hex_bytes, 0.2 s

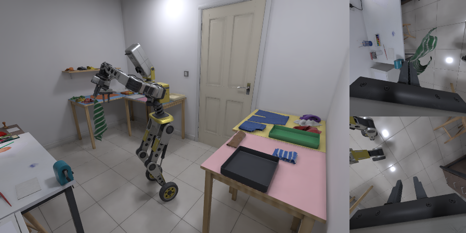R -641 397 1531, -7 100 -5, -83 -8 -55, 30. L -564 254 1178, -42 87 -26, 74 50 45, 2. Base. Camera 1429, -1 34 94, 100 2 0

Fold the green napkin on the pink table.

800800800800800800BA9800800800800800800FFF550800800
